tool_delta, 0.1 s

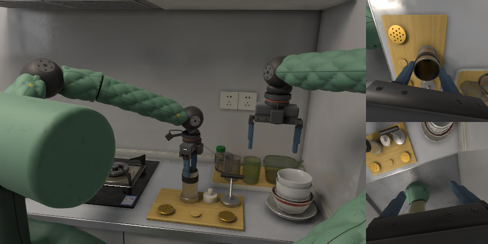R 258 286 777, 0 100 0, 97 0 -23, 110. L 36 483 1024, 0 100 0, 40 0 92, 60. Camera 618, 0 27 96, 100 -2 0

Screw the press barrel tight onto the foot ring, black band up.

R500500500 L500500501500500497490
